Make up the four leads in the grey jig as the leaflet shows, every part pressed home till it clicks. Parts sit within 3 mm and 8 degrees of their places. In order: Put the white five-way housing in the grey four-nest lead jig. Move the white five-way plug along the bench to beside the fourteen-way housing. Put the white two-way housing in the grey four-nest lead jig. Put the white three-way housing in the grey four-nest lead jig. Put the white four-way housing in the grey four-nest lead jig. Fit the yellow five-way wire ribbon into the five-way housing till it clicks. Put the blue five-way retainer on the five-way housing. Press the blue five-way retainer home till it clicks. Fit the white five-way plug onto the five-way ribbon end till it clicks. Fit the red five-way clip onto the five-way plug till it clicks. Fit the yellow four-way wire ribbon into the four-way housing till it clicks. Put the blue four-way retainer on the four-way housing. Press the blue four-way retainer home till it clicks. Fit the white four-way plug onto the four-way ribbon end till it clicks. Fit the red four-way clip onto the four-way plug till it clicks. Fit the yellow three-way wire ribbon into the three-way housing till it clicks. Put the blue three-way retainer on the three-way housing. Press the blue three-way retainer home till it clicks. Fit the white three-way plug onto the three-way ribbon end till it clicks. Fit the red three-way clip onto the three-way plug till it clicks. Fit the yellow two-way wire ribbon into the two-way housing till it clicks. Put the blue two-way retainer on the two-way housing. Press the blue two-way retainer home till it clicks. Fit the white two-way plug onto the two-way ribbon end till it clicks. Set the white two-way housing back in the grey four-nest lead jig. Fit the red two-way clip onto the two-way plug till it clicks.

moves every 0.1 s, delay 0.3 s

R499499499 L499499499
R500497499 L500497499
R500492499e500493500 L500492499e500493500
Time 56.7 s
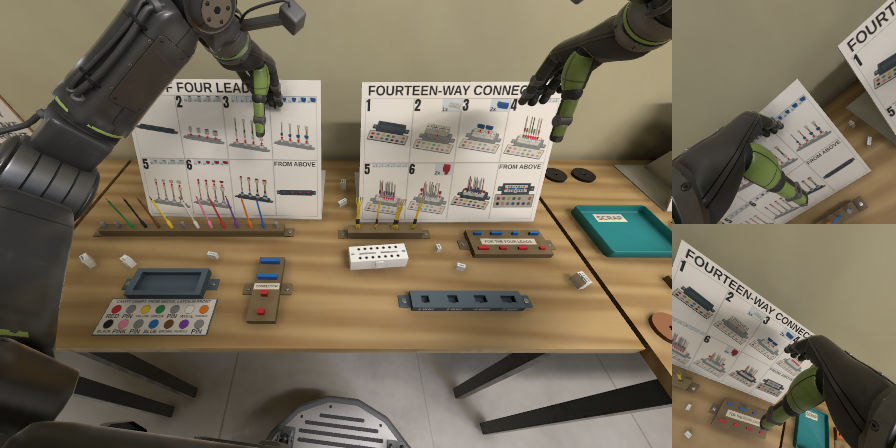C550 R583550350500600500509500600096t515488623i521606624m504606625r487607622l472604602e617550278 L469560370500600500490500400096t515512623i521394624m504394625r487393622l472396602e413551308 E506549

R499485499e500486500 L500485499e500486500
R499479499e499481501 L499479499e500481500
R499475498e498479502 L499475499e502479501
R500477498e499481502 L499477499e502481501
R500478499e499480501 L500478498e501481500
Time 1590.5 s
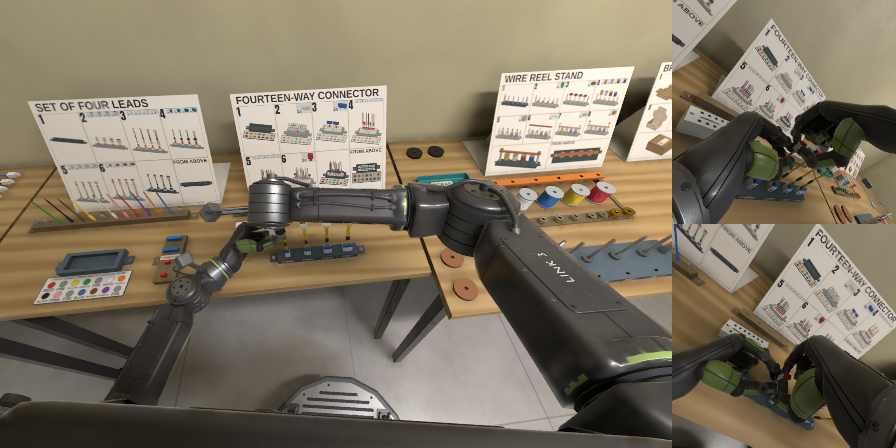C553 R469625341500600500488500599000t517534607i519554608m507544567r490542559l478540554e550575308 L467629341597505522522505403009t515467625i525443626m506442626r490460562l478460556e416625232 E503553

Lr500500502l500500502
Lr500500502
Li500501500
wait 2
R501498499503502500500
R501498499505503501500
R500499499505504501500
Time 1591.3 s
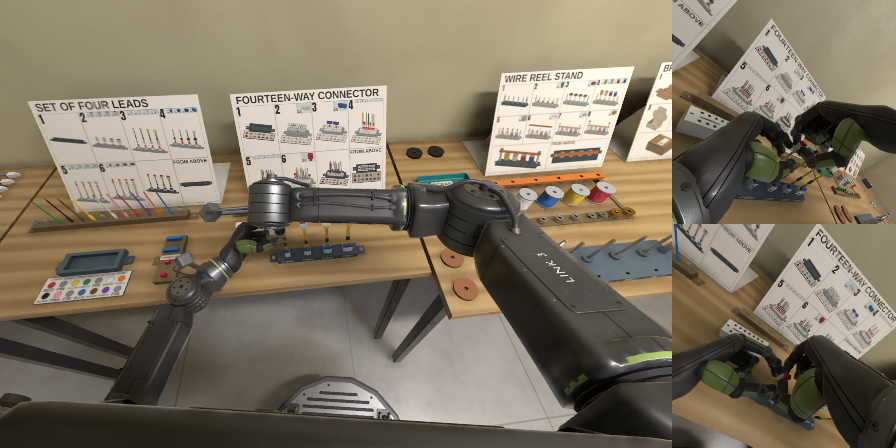C553 R469625341500600500488500599000t517534607i519554608m507544567r490542559l478540554e550575308 L467629341597505522522505403014t515468625i524439626m506439626r490460566l479461560e416625232 E503553

R501499499504503501500i500498498m500500501
R501498499503502500500
R502499499501501500500t501502499r500500501l501500501
R501499499
hold
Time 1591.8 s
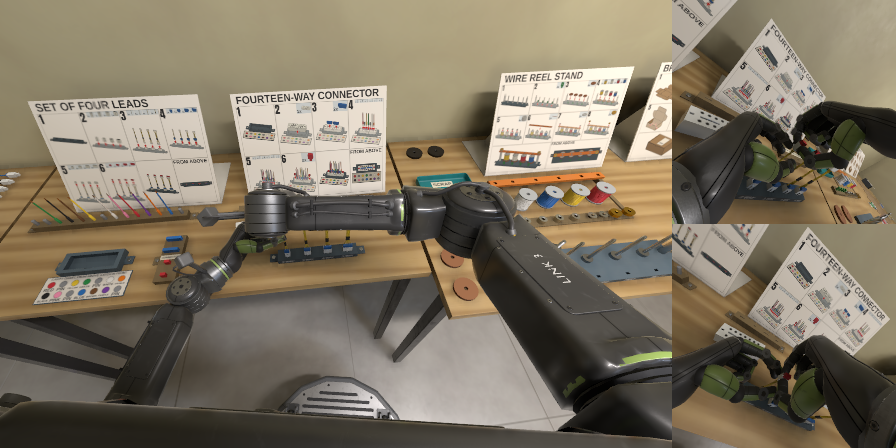C553 R469625341499600507493493599000t517534606i519554608m507544567r490542559l478540554e549576308 L467629341597505522522505403014t515468625i524439626m506439626r490460566l479461560e416625232 E503553

hold
hold
hold
hold
Ri500498499m500500501
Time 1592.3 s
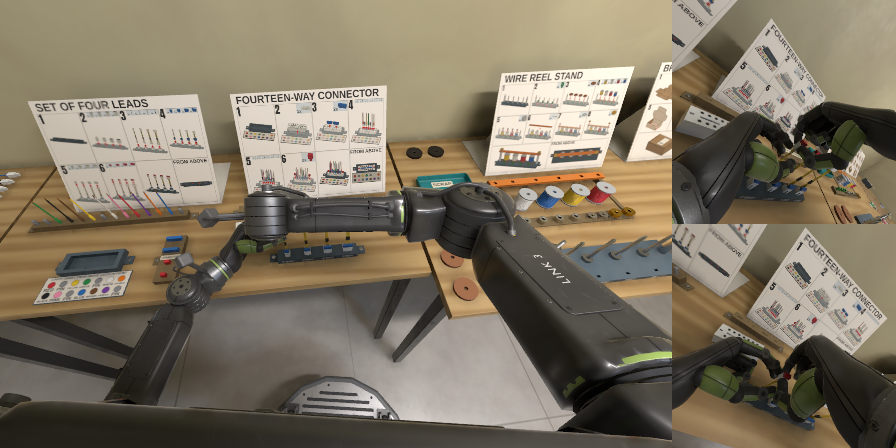C553 R469625341499600508493492599000t518535606i519554607m507544567r490542560l479540555e549576308 L467629341597505522522505403014t515468625i524439626m506439626r490460566l479461560e416625232 E503553

R501500499r500500501
Rt500501500m500500502l500500501
Rr500499501
hold
Rm500500501r500500501l500500501
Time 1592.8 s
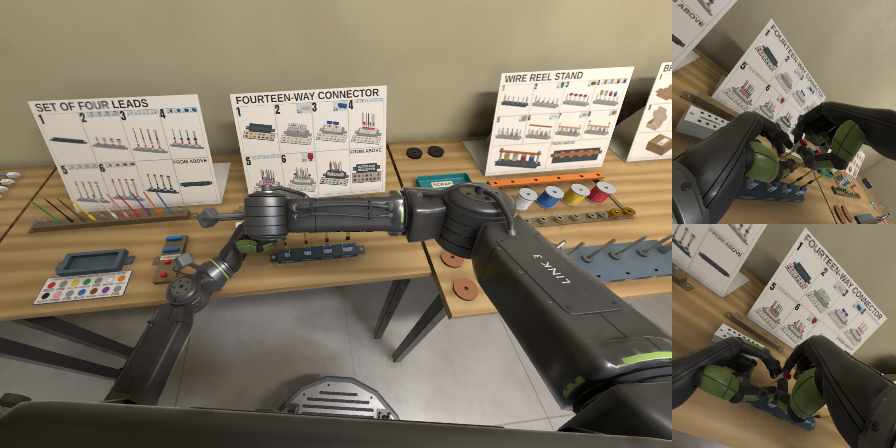C553 R469625341499600508493492599000t518535606i519554608m507544568r490542561l479540555e549576308 L467629341597505522522505403014t515468625i524439626m506439626r490460566l479461560e416625232 E503553

Ri500499500
Rt500501500
Rt500499500i500501500m500500499r500500499l500500499
Rt500496500i500503499
Rt500494500i499505499
Rt500496500i499506500m500500501
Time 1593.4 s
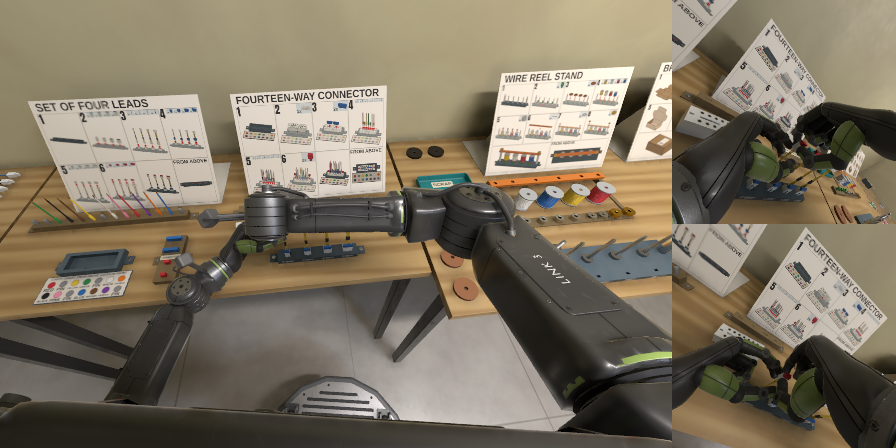C553 R469625341499600508493492599000t518534607i519555608m507544570r490541562l478540556e549576308 L467629341597505522522505403014t515468625i524439626m506439626r490460566l479461560e416625232 E503553

Rt500501500i499505501m500500502r500500502l500500502
Rm500499503r500499503
Rm500499503r500499503
Rm499500502r500500502l501500502
Rm499501502r500500502
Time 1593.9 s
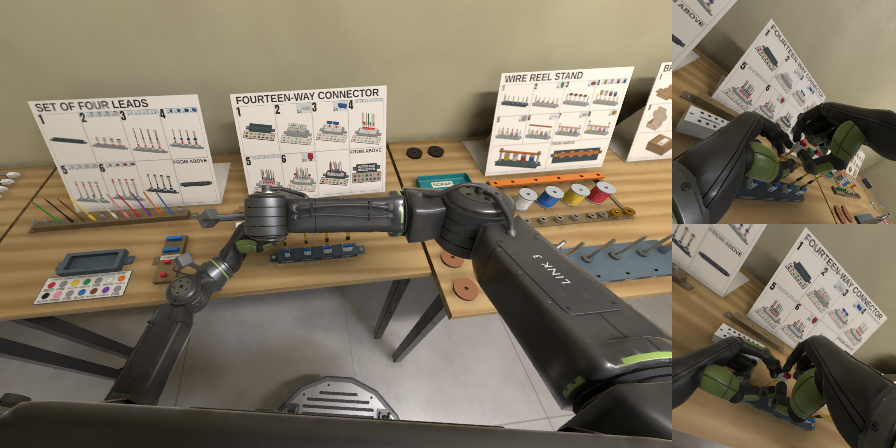C553 R469625341499600508493492599007t518530607i518562608m507544570r490541562l478540556e549576308 L467629341597505522522505403014t515468625i524439626m506439626r490460566l479461560e416625232 E503553

Rt499500500
Rl500499501
R501498498t499494500i499506500m500500501 L500499499t500505500i500495500m500495500
R501493497t499489501i499512500 L493499498t500513500i500487500m500487500
R501488497i499510499 L485499497
R501483498t499493501 L481499496
R503479498t500497499e502486504 L479498495
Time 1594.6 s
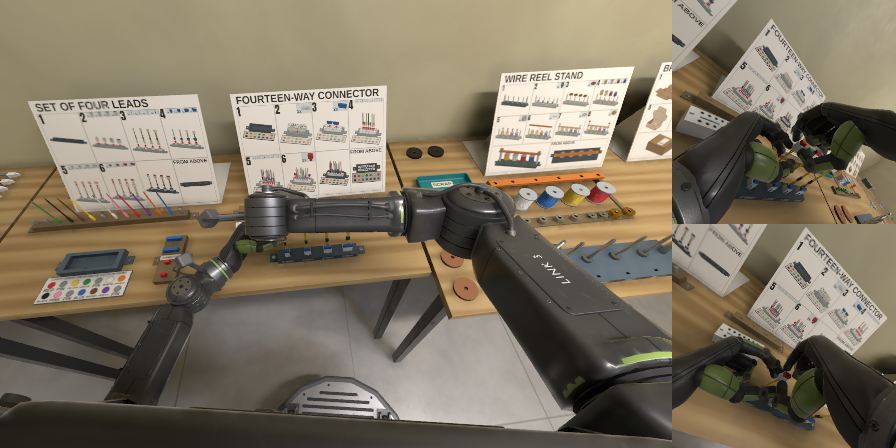C553 R469625341499600508493492599009t517530607i518564608m506544574r490540566l478539559e549576308 L467629341597505522522505403016t515469625i524438626m506438626r490460566l479461560e416625232 E503553

R516480498i500501500e515488504 L476495486
R532484497e529492503 L473492476
R544491496 L474489472
R549497495 L476489474
R551500496 L482492480
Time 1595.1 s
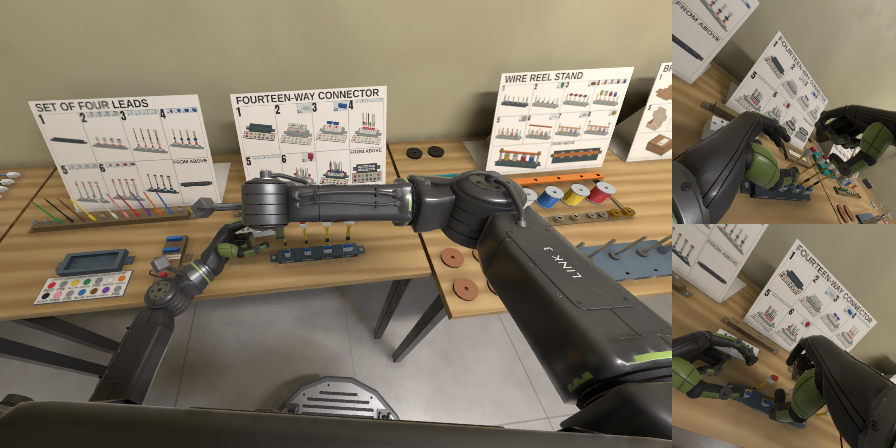C553 R472617341499600508493492599024t517519607i517574607m506543574r490540566l478539559e552572309 L456628338597505522522505403040t515481625i524426626m506426626r490460566l479461560e413623228 E503553

R551500496e548497490 L487494486
R550500496 L493496493
R551499496
R551499496 L501499499
R550498495e545493476
